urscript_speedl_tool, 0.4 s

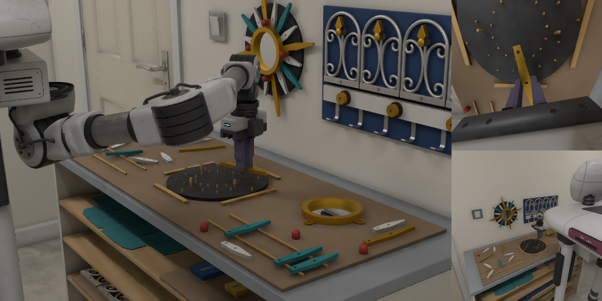R 29 493 1522, -1 100 0, 67 1 74, 18. Base. Camera 569, -1 29 96, 100 3 0

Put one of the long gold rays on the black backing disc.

speedl(in_tool([-0.046, 0.002, 0.022, 0.01, 0.01, 0.08]), a=5)
rq_move(255)
set_base([0.000, 0.000, 0.000])
